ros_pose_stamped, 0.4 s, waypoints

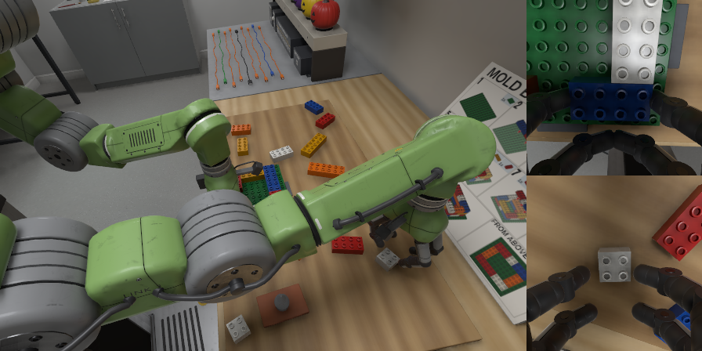R 623 -186 861, 0 0 -100, -26 97 0, 34, tips 18 -27 145, 18 24 145, -18 23 145, -18 -23 145. L 347 48 835, 2 0 -100, -17 -99 0, 56, tips 19 33 145, 18 -39 145, -18 -5 140, -18 5 140. Base. Camera 329 -362 1356, 17 67 -72, 94 -34 -9
right_pose: {position: {x: 0.6233, y: -0.1858, z: 0.8606}, orientation: {x: 0.129, y: -0.992, z: 0.001, w: 0.000}}
right_gripper: {position: 0.0344}
right_thumb: {thumb_x: 0.0184, thumb_y: -0.0267, thumb_z: 0.1454}
right_index: {index_x: 0.0184, index_y: 0.0236, index_z: 0.1446}
right_middle: {middle_x: -0.0184, middle_y: 0.0230, middle_z: 0.1446}
right_ring: {ring_x: -0.0184, ring_y: -0.0231, ring_z: 0.1447}
left_pose: {position: {x: 0.3468, y: 0.0481, z: 0.8348}, orientation: {x: 0.996, y: -0.086, z: 0.011, w: 0.000}}
left_gripper: {position: 0.0561}
left_thumb: {thumb_x: 0.0187, thumb_y: 0.0328, thumb_z: 0.1452}
left_index: {index_x: 0.0184, index_y: -0.0393, index_z: 0.1451}
left_middle: {middle_x: -0.0184, middle_y: -0.0047, middle_z: 0.1400}
left_ring: {ring_x: -0.0184, ring_y: 0.0048, ring_z: 0.1402}
base: {forward: 0.0000, left: 0.0000, turn_left: 0.000}

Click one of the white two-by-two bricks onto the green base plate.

right_pose: {position: {x: 0.6251, y: -0.1860, z: 0.8594}, orientation: {x: 0.129, y: -0.992, z: 0.001, w: 0.001}}
right_gripper: {position: 0.0499}
right_thumb: {thumb_x: 0.0184, thumb_y: -0.0331, thumb_z: 0.1472}
right_index: {index_x: 0.0184, index_y: 0.0329, index_z: 0.1468}
right_middle: {middle_x: -0.0184, middle_y: 0.0330, middle_z: 0.1467}
right_ring: {ring_x: -0.0184, ring_y: -0.0332, ring_z: 0.1469}
left_pose: {position: {x: 0.3444, y: 0.0501, z: 0.8192}, orientation: {x: 0.996, y: -0.086, z: -0.001, w: -0.002}}
left_gripper: {position: 0.0412}
left_thumb: {thumb_x: 0.0180, thumb_y: -0.0048, thumb_z: 0.1310}
left_index: {index_x: 0.0174, index_y: 0.0157, index_z: 0.1211}
left_middle: {middle_x: -0.0184, middle_y: 0.0231, middle_z: 0.1210}
left_ring: {ring_x: -0.0184, ring_y: -0.0220, ring_z: 0.1214}
base: {forward: -0.0001, left: 0.0000, turn_left: 0.000}
